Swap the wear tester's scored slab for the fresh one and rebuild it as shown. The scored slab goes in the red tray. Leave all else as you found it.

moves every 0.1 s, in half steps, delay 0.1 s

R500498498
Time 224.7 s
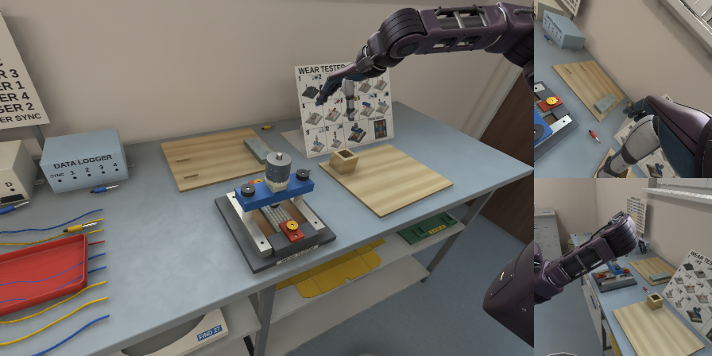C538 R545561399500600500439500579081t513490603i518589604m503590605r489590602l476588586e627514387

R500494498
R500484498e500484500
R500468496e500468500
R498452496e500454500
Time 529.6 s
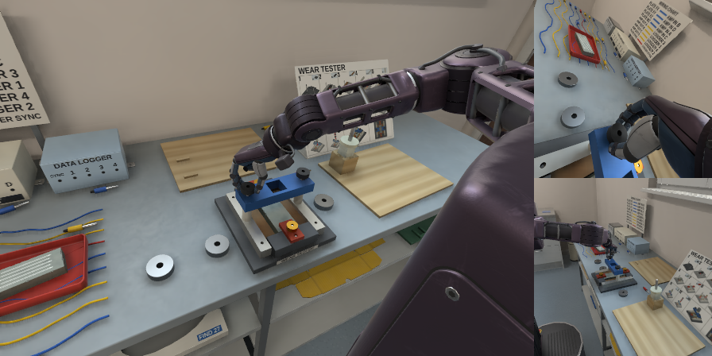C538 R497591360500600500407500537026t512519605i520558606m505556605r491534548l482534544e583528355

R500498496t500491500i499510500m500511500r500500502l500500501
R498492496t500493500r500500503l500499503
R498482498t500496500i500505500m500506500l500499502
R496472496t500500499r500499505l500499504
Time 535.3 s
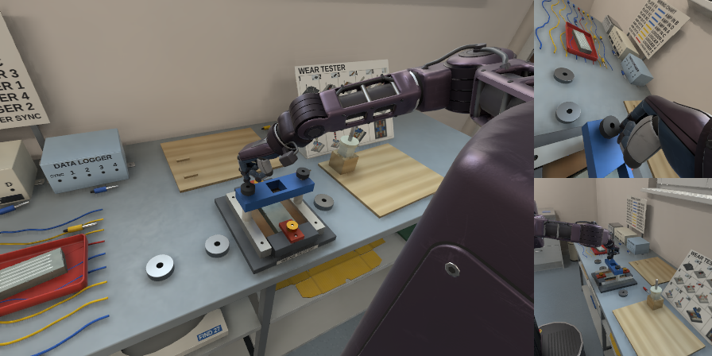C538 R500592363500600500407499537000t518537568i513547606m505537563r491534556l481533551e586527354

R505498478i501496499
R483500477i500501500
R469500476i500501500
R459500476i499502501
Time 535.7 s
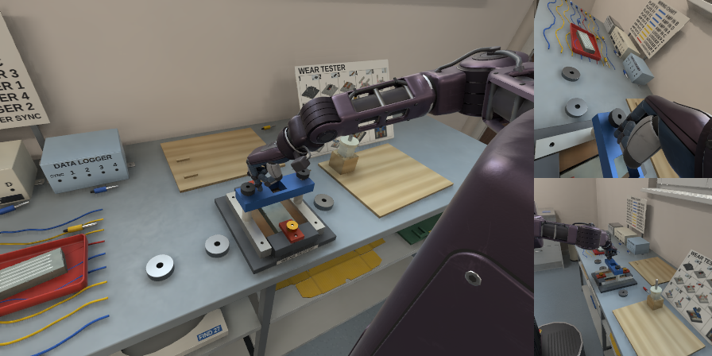C538 R503592360500600500407500537000t518537568i515538604m505537563r491534556l481533551e589528354

R449498479i499506503e450500509
R445500489
R452502505i498511505
R471500520i498510504
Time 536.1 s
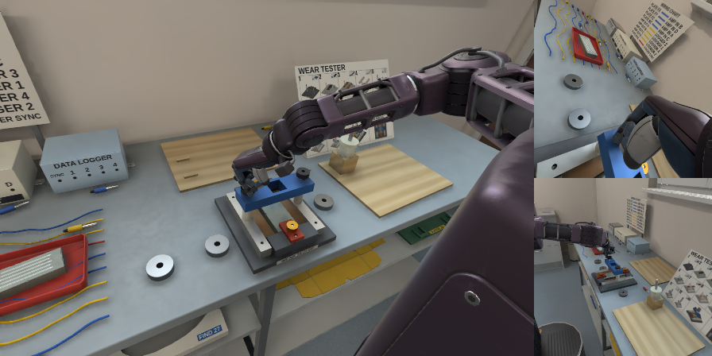C538 R495592355500600500407500537000t517536568i516531601m505537563r491534556l481533551e581529355

R493500520i498508502
R515498519i499503501
R529498518i500502501
R541500518
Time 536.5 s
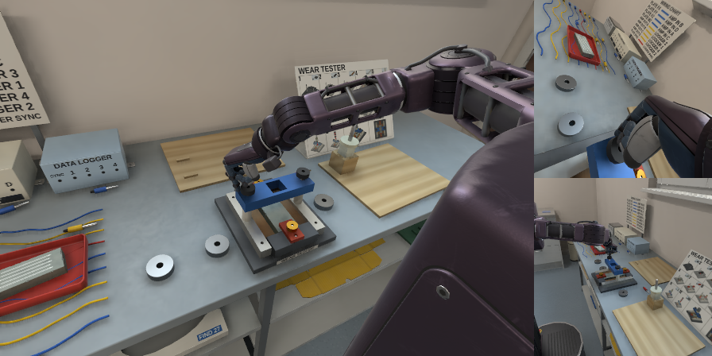C538 R492592359500600500407500537000t518537567i514541605m505537563r491534556l481533551e578528356

R549502515
R550502505i501491497
R544502492i501488497
R525500481i502489497
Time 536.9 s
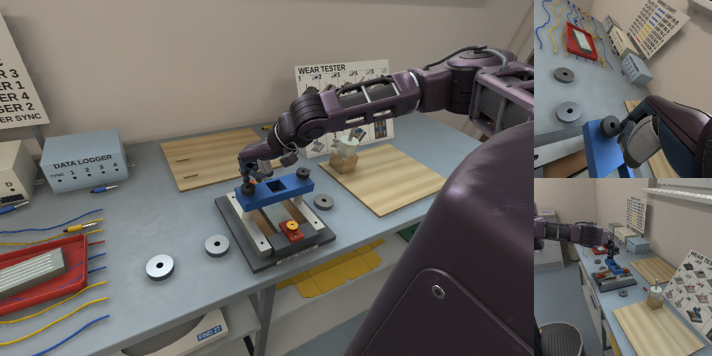C538 R500592363499600500407499537000t518537567i513548607m505537563r491534556l481533551e586528355

R505500478
R485500477i500501500
R469500476
R459500478i499501500e456502506
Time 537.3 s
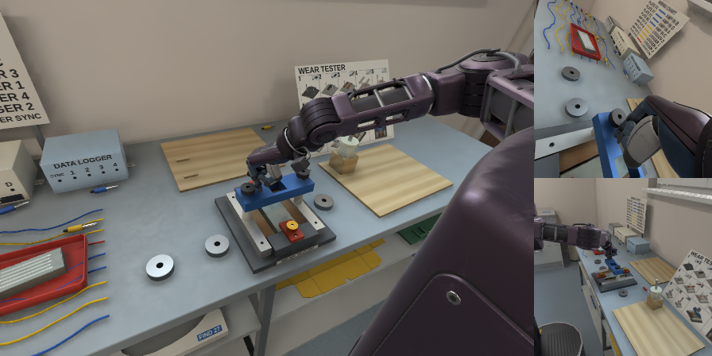C538 R503592360500600500407500537000t518537567i515538604m505537563r491534556l481533551e589528354

R449498481i499506502e450500507
R443498491i498510504e452496507
R448500505e462498504
R467500522i498512504e474500501
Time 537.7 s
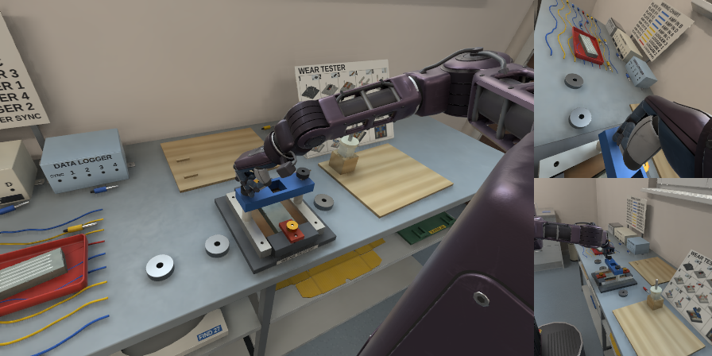C538 R496592355500600500407500537000t517535568i516532601m505537563r491534556l481533551e581529355

R493500522i499505501
R515500519i500501500
R531498518i500499500
R539498518i500501500
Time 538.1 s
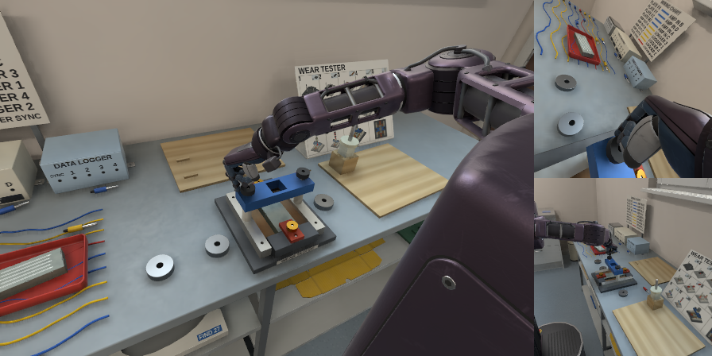C538 R492593360500600500407500537000t518537567i514541605m505537563r491534556l481533551e578528355

R549502515i500497499
R550502503i501491498
R544500492i502488497
R525498481i502488497
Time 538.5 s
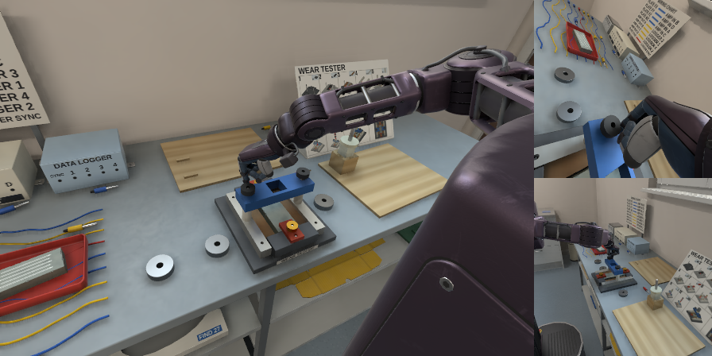C538 R500593363499600500407499537000t518537567i513549607m505537563r491534556l481533551e586528355

R505498478i501496499
R485500477i500501500
R469502476
R459500478e456502506
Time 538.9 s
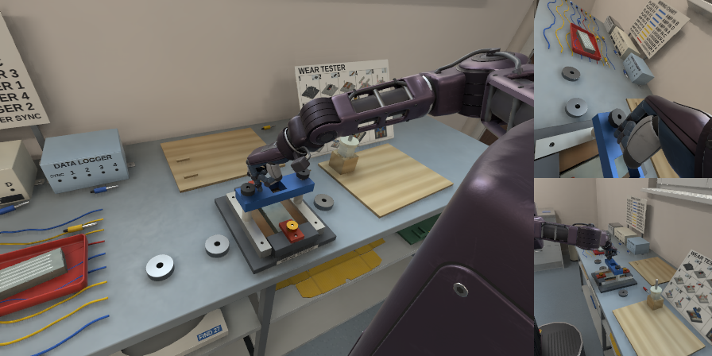C538 R503592360500600500407500537000t518537567i515538604m505537563r491534556l481533551e589528354

R449500481i499503501e448502507
R443498491i499506503e452496507
R448500505i498509504e458500504
R467500516i498509504
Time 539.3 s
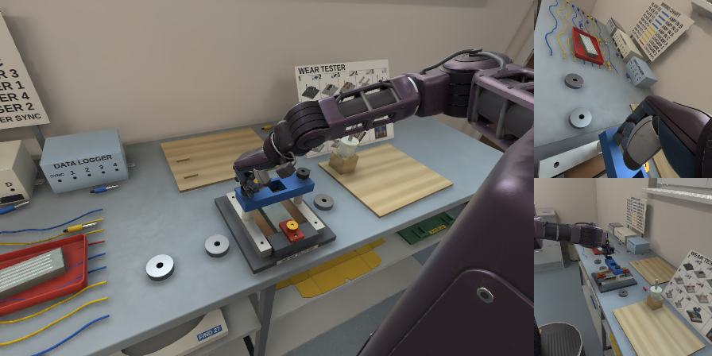C538 R496593355500600500407500537000t517535568i516532601m505537563r491534556l481533551e581529355

R486500509i499507502
Ri500502501
hold
Ri500498500
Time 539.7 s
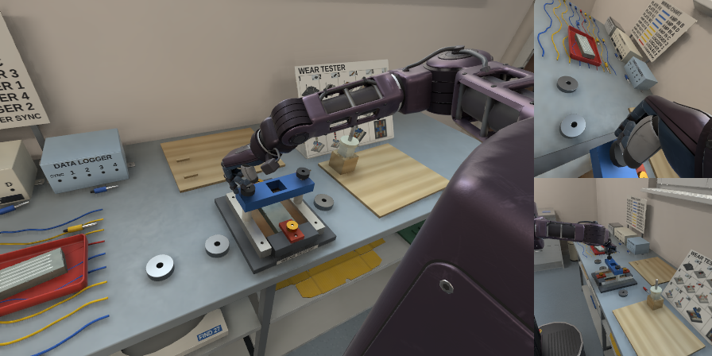C538 R491593358500600500407500537000t518537567i514542605m505537563r491534556l481533551e577529356

R498500498
Ri500499500
R502500504
R507500512
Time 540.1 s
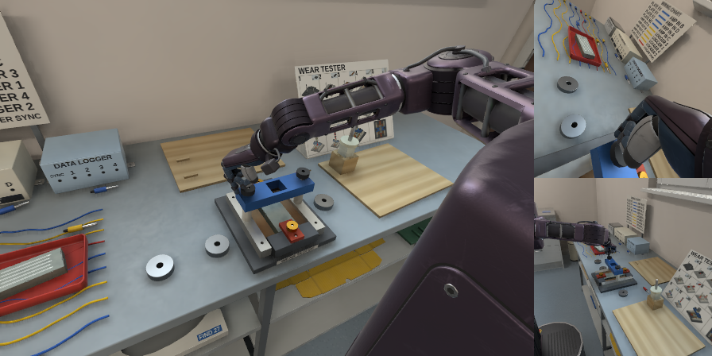C538 R491593357500600500407500537000t518537567i515539604m505537563r491534556l481533551e577529356

R517500519
R529500520
R541500520
R549500513i500497499
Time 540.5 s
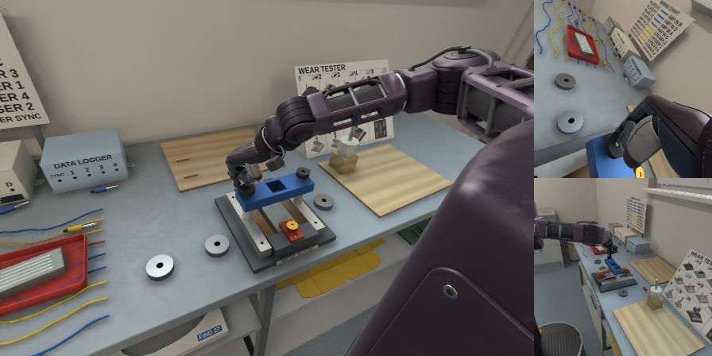C538 R494593361499600500407500537000t518537567i514545606m505537563r491534556l481533551e580528355

R550502503i501491497
R544500492i502488497
R525500483i502488496
R503498478i501495499
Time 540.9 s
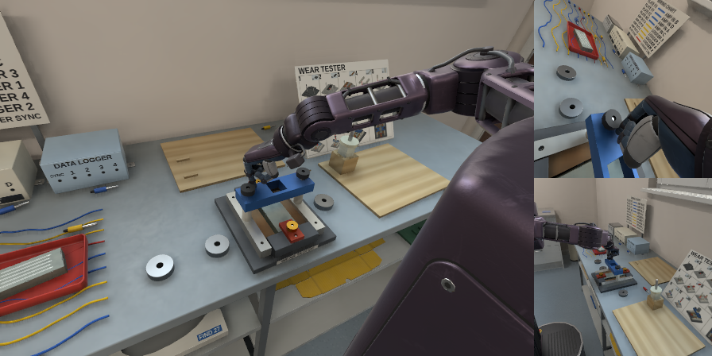C538 R503593363499600500407499537000t518537567i514542605m505537563r491534556l481533551e588528354

R485500477i500501500
R469500476
R459500478
R449500481i499507503
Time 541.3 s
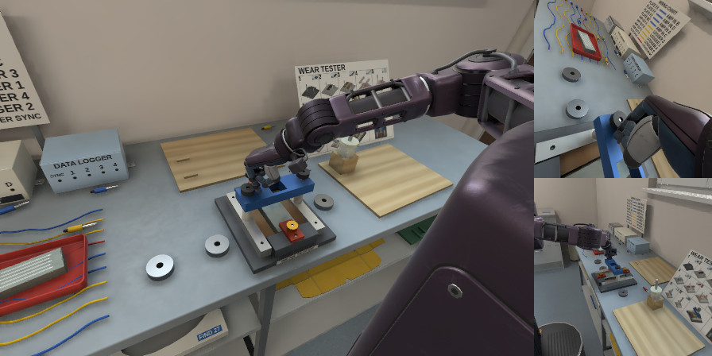C538 R502593359500600500407500537000t518537567i516533601m505537563r491534556l481533551e587529354

R445502489i498511505e452498507
R454502502e458494504
R471502518i497514507e474498501
R493502522i498511504e496498500
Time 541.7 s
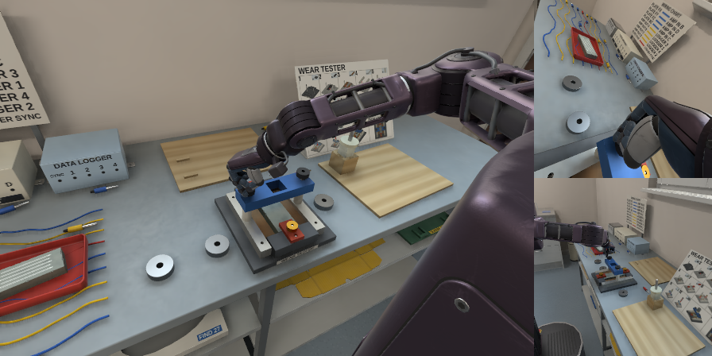C538 R493593356500600500407500537000t518537567i516534602m505537563r491534556l481533551e579529355

R513502519i500502501
R529498518i500498500
R539496516
R549500513i500496499
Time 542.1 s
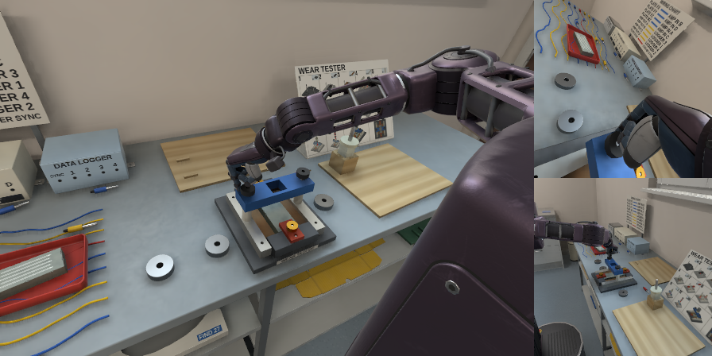C538 R494593361500600500407500537000t518537567i514546606m505537563r491534556l481533551e580528355

R548500505
R544500494i502490498
R525500483i501491498
R505500478i501493498
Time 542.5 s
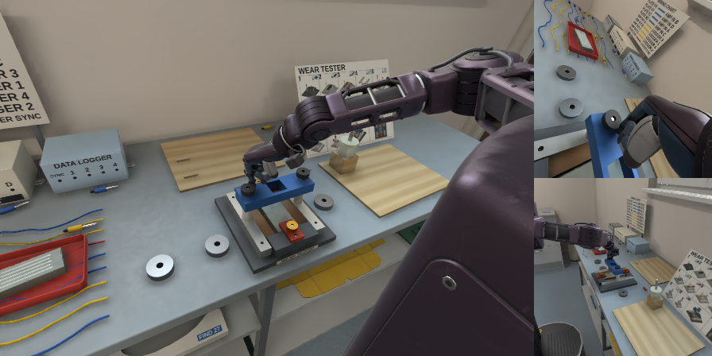C538 R502593363499600500407499537000t518537567i514544606m505537563r491534556l481533551e588528354

R485500477i500498499
R469500476i500501500
R459500476
R449500481i499505502
